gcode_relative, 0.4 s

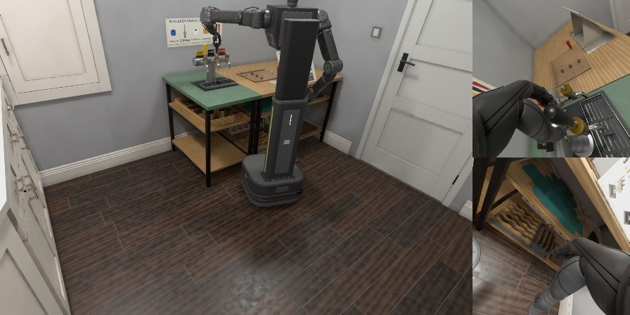R 164 -299 660, -7 -19 -98, 99 13 -10, 81, tips 13 -10 103, 18 89 104, 3 90 105, -11 90 102, -24 88 86. L 569 348 1078, -1 2 -100, -60 80 2, 37, tips 13 -14 105, 20 -64 106, 5 -64 105, -8 -33 54, -18 -33 48. Base. Camera -1662 829 1515, 80 -25 -55, -27 -96 5

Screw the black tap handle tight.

T2 G91 G1 X-1.6 Y0.2 Z0.2 A-0.3 B0.1 C39.9 S36.8
T2 M100 (ring) -0.5 -0.5 1.3
T2 M100 (little) -0.2 0.0 1.6
